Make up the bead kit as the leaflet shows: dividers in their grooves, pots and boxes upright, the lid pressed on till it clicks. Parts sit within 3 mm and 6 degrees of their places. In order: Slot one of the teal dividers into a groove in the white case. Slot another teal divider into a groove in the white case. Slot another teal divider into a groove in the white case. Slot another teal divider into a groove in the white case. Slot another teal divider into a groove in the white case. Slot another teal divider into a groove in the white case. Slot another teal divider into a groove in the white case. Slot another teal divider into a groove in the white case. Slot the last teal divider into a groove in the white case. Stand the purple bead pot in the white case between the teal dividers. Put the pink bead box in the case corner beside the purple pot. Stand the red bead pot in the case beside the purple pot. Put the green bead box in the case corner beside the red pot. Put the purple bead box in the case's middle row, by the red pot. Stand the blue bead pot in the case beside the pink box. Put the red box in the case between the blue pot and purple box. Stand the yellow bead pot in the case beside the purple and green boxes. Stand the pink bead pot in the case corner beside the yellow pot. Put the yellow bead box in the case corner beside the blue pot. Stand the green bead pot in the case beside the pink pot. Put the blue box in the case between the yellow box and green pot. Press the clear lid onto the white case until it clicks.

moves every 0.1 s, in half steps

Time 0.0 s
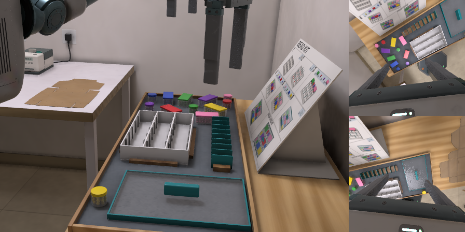C521 R525547432500600500455500410128e453492388 L506530533500600500456500410128e469492603

R496498500 L496498500
B500500505
B500500519
B500500537
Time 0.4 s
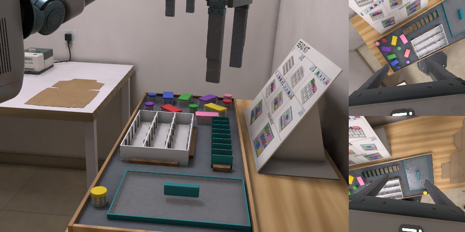C521 R526547438500600500459500409128e455492390 L504530537500600500459500409128e467492605

B500500553
B500500562
B500500566
B500500564
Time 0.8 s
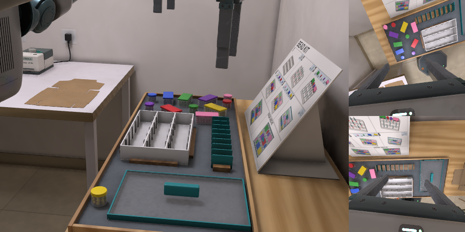C521 R530547467500600500475500403128e468492406 L491530561500600500476500403128e443493620

B500500555
B500500541
B500500523
hold
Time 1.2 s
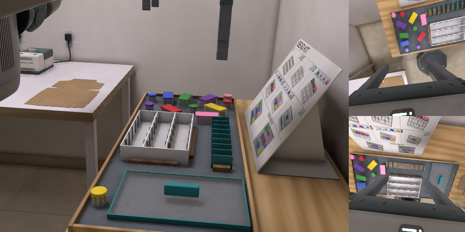C521 R530547484500600500485499401128e476492419 L481530573500600500485500401128e425492628

hold
hold
hold
hold
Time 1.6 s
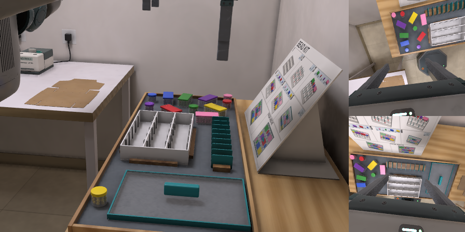C521 R530547484500600500485500401128e476492419 L482530573500600500485500401128e425492628

hold
hold
hold
E490497
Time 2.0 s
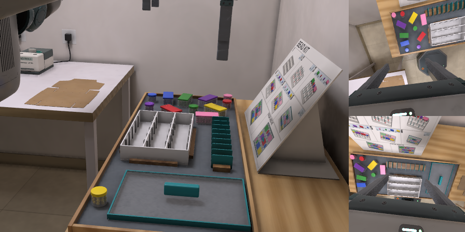C521 R530547483500600500485500401128e476492419 L482530573500600500485500401128e425492628

E467489
E441481
E428476
E438480
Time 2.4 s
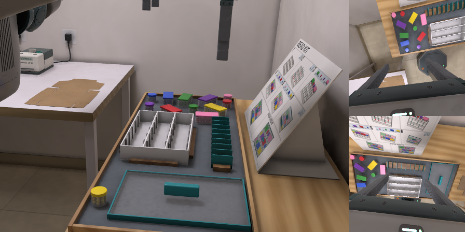C521 R530547484500600500485500401128e476492419 L482530573500600500485500401128e425492628

hold
hold
hold
hold
hold
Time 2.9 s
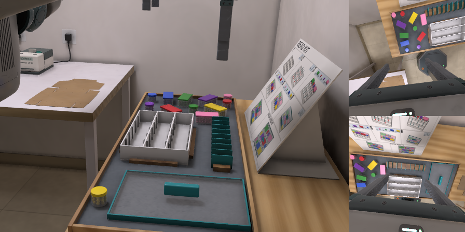C521 R530547483500600500485500401128e476492419 L482530573500600500485500401128e425492628

hold
hold
R487504489500500500460 L507508489500500500460e514504497
R476512476500500500460 L518522477500500500460e529508492
R456526452500500500460 L540544455500500500460e552508482
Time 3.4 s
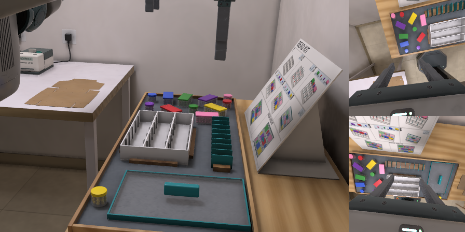C521 R529547482500600500485500401089e476492416 L483531572500600500485500401088e427493628

R439540433500498500460 L558562435500498498460e565498471
R421550413502498500466 L573580418500498498460e578484458
R410558402 L582590408500498498467
R402562397 L586596405
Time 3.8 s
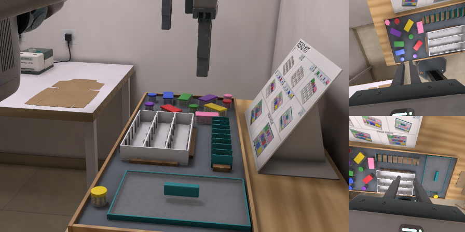C521 R516557467501600500486500401045e475494395 L496546558499600500486500401016e439491622

R398564395500498502500 L590598403500498498500
R398564395 L590598403498496498500e605488418
R398564395500496502500 L591598401e606494413
R400564395 L591598401498496498500e604504408
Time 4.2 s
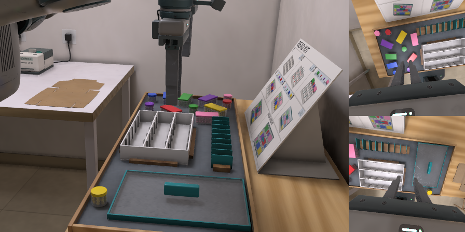C521 R499568450501600500488501401045e469499373 L512563541499600500488500401016e456488609

R400564395500496502500 L591598401e605516402
R400564395 L592600403e603526396
R400564395 L590600405498498496500
R400566395500498502500e430538396 L581600415
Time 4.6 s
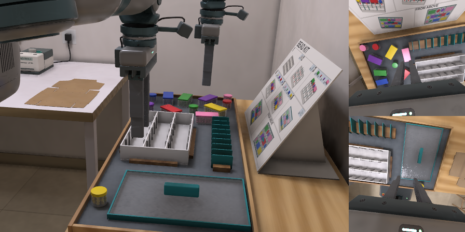C521 R483579432501600500489500401045e460505353 L527580525499600500489500401016e474491591

R402568397 L568594425498498496500
R411568408500498502500 L548580450
R426568424 L529560470
R448562449 L511534489
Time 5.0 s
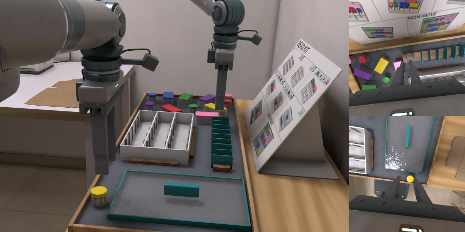C521 R470590418501600501490501401045e447513337 L535593517499600500490500401016e484499580

R470550471
R487530489
L500500502
hold
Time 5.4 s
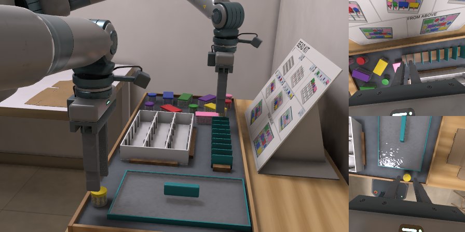C521 R466597414500600501490501401045e444518333 L536595516500600500490500401016e485500580

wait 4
R498498502 L496496500
R496496502
L496496502
hold
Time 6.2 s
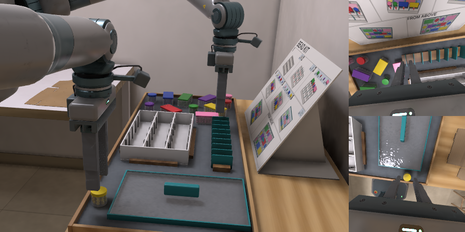C521 R466597415500600500490500401045e444518333 L536595517500600500490500401016e484500580

hold
hold
L502508500502498500500
L504520500
L504532502e511514487
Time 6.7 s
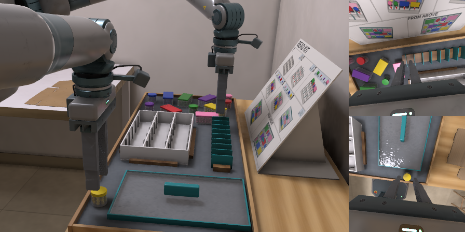C521 R466596415500600500490500401045e444518333 L536596517500600500491500400016e485501579

L502536502
L500532502
L498526502
L498516500
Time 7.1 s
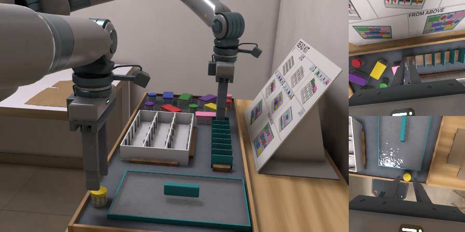C521 R466597415500600500490500401045e444518333 L536602517500600501491501400016e486503578

L498506500500500500484
hold
hold
hold
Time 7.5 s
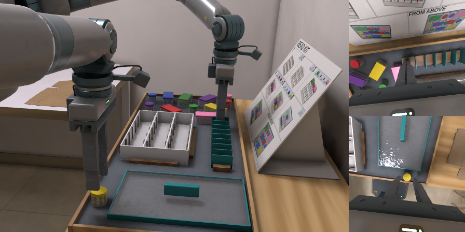C521 R466597415500600500490500401045e444518333 L536603517500600501491501400001e486504578

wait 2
L498496500
L498486500
L498474500
L498452500
L496436500
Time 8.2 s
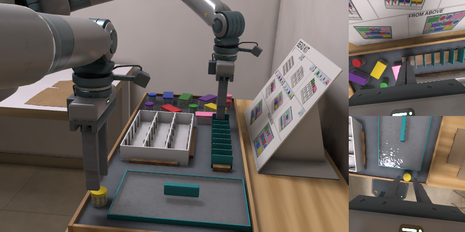C521 R466597415500600500490500401045e444518333 L536600517500600501491501400001e486502578

L478434498
L454444494e481464514
L416462491e474464526
L387476487e471466530
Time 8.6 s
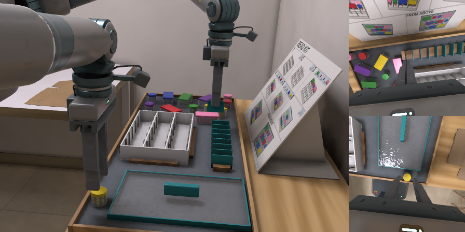C521 R466597415500600500490500401045e444518333 L530590516500600501491501400001e482496581

L361488484e469472536
L349494483e471474532
L345498483e476478524
L349500483e483480513
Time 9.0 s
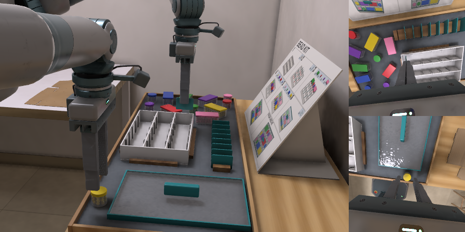C521 R466597415500600500490500401045e444518333 L506589513501600501491501400001e477491587

L363502485500500502500e489486507
L383504486e496490500
L414510491e500496496
L446514496
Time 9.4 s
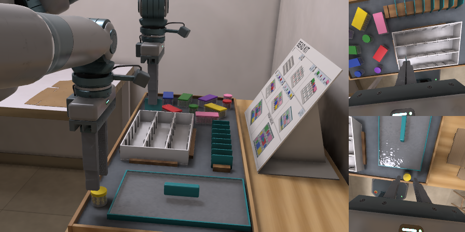C521 R466596415500600500490500401045e444518333 L486589511501600501491501400001e475488588

L474512498
hold
hold
hold
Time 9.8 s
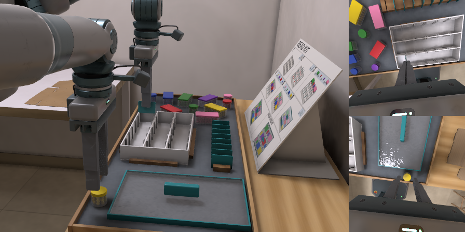C521 R466597415500600500490500401045e444518333 L483591511500600501491501400001e476488587

hold
L496502500
L496504500
L496508500
L498510500
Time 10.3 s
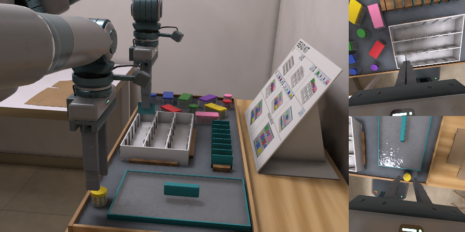C521 R466597415500600500490500401045e444518333 L482592511500600500491500400001e476489587

L498512500
L498512500
L498512500
L498512500
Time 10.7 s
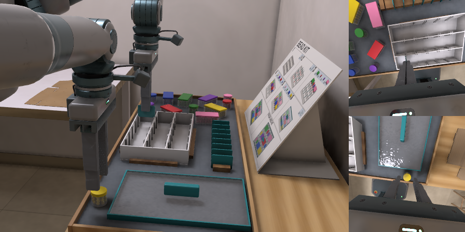C521 R466597415500600500490500401045e444518333 L482594510500600501491501400001e477490587

L498512500
L498514500e510526505
L498514500e509530507
L498514502e509536509
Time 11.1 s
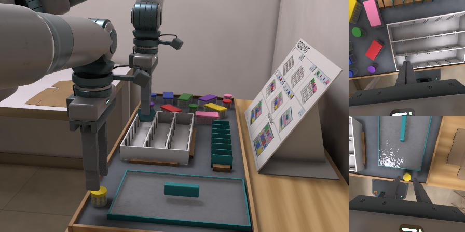C521 R466597415500600500490500401045e444518333 L482597510500600501491501400001e478494587

L500512500
L498512500
L498510500
L498512500
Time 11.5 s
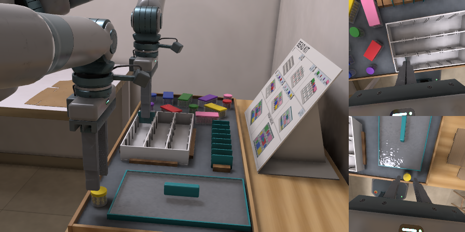C521 R466597415500600500490500401045e444518333 L482599510500600501491501400001e479497588

L498512500
L498512500
L498512500
L498512500
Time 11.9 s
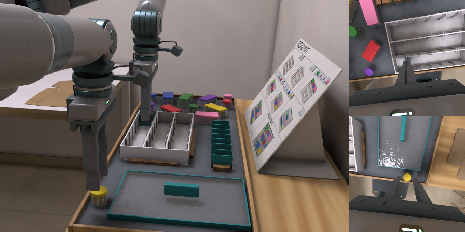C521 R466597415500600500490500401045e444518333 L482602510500600501491501400001e480498587

hold
hold
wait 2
L498500502500500500515
hold
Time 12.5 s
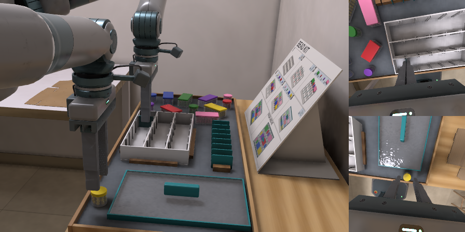C521 R466597415500600500490500401045e444518333 L482602510500600501491501400010e480499587

hold
hold
L498496500
L498482500
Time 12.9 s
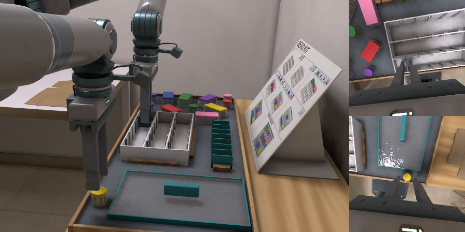C521 R466597415500600500490500401045e444518333 L482602511500600501491501400016e480499587

L500468500
L510456499
L526454498
L560462497e496484498
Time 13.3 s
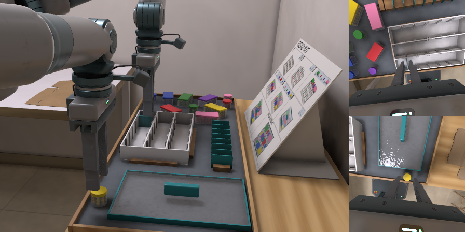C521 R466596415500600500490500401045e444518333 L485595510500600501491501400016e478496588

L595474498e503490490
R500500500 L627486497e514500479
L647492496e525514468
L655496495e531522460
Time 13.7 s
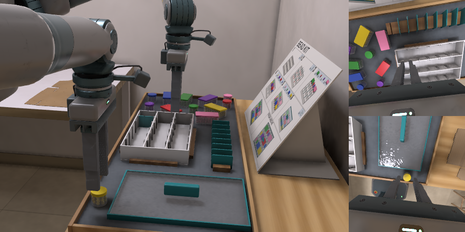C521 R466597415500600500490500401045e444518333 L507593510499600501491500400016e480496586

L657498495e536526451
L643500496e534524449
L621504496e532524451
L585508497e525522462
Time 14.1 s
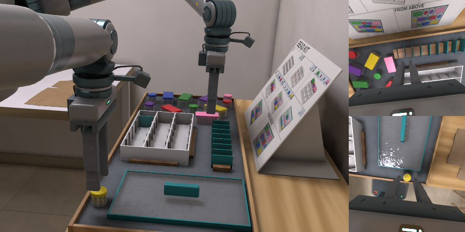C521 R466597415500600500490500401045e444518333 L528593509499600500491500400016e485500578

L554510499e518520473
L526508500e509512487
hold
hold
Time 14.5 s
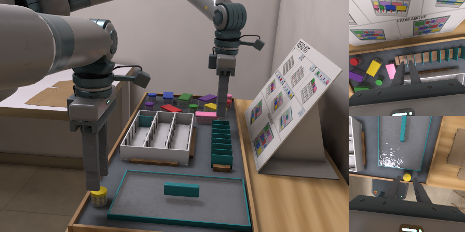C521 R466597415500600500490500401045e444518333 L535595509499600500491500400016e488502574

hold
L500508500
L500520500
L500532500
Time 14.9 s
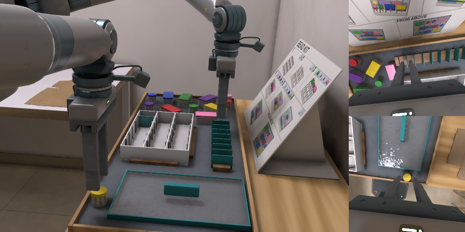C521 R466597415500600500490500401045e444518333 L536597509500600501491501400016e488502574

L500536500
L498534500
L498526500
L498514500
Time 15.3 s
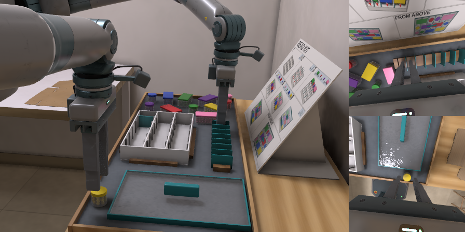C521 R466597415500600500490500401045e444518333 L536603509500600501491501400016e489506574

L498506500498500500484
hold
hold
hold
hold
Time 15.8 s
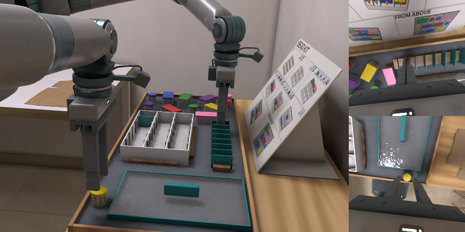C521 R466597415500600500490500401045e444518333 L536603509500600500491500400001e489506574

hold
L498496500
L498488500
L498474500
L498452500
L494436499e492466499
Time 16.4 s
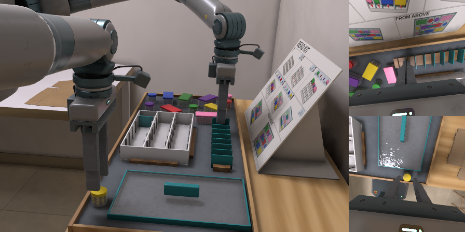C521 R466597415500600500490500401045e444518333 L536600509500600500491500400001e488505574

L480434500
L456444500
L420460501
L387474503
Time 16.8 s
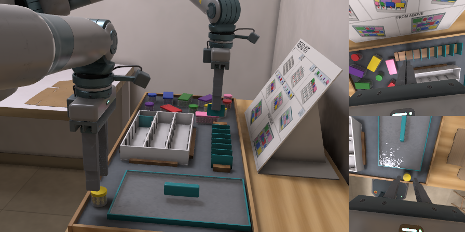C521 R466597415500600500490500401045e444518333 L530590509500600500491500400001e485498578

L363486503e468474542
L355494504e469474538
L363502503
L384506500
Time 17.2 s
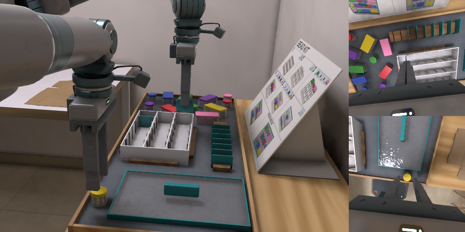C521 R466597415500600500490500401045e444518333 L507589509501600500491500400001e479494585

L418512501
L450514500
L474512500
hold
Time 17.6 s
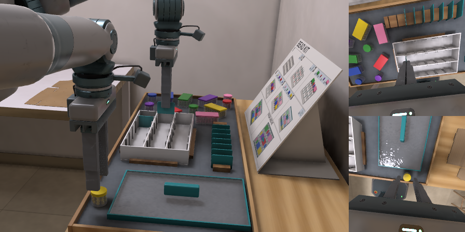C521 R466597415500600500490500401045e444518333 L496591509500600500491500400001e478494587

hold
hold
hold
L498502500
L500506500
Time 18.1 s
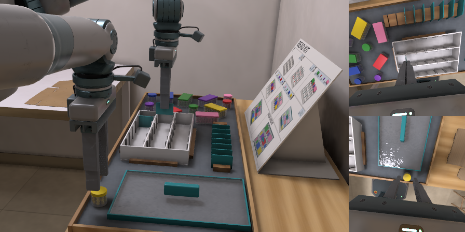C521 R466597415500600500490500401045e444518333 L496591509500600500491500400001e478494587

L500512500
L498516500
L498520500
L498526500
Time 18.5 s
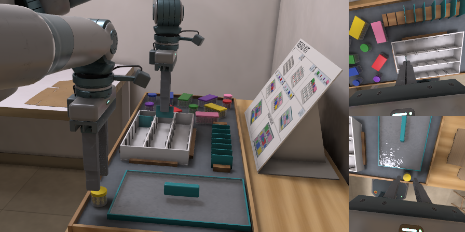C521 R466597415500600500490500401045e444518333 L496594509500600500491500400001e479496587

L498530500e511512489
L498534500
L498530500500500498500
L498526500
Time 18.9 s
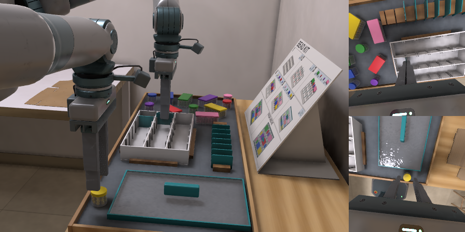C521 R466597415500600500490500401045e444518333 L496600509500600500491500400001e481498586

L498518500
L498512500500500500515
hold
hold
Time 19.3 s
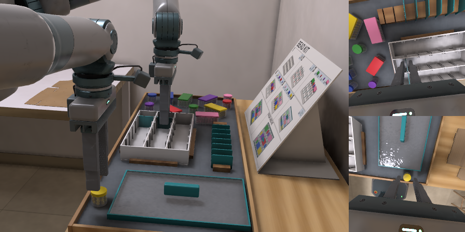C521 R466597415500600500490500401045e444518333 L496602509500600500491500400016e482500585

hold
L498496502
L498482502
L500466500
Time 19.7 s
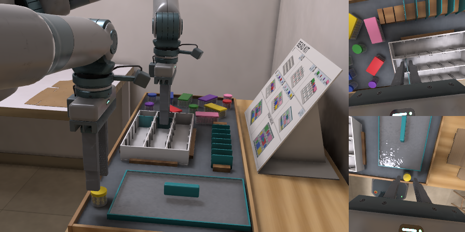C521 R466597415500600500490500401045e444518333 L496602509500600500491500400016e481499585

L510454497
L527454494
L561464487e508486477
L596476480e522498458
